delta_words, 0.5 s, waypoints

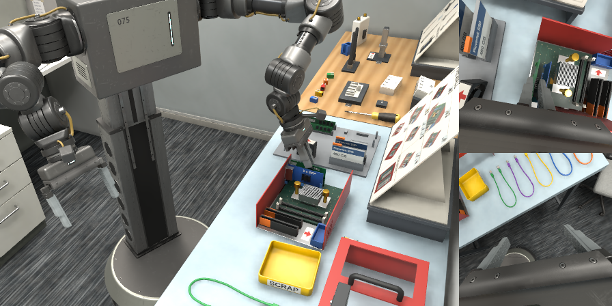R -321 623 689, 35 88 -31, -66 0 -75, 110. L 209 766 1019, 38 90 -20, -46 0 -89, 12. Base. Camera 857, -2 58 81, 100 3 0

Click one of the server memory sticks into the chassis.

R left 1 ccw 1 L right 16 up 54 away 76 tipaway 0 B500500500
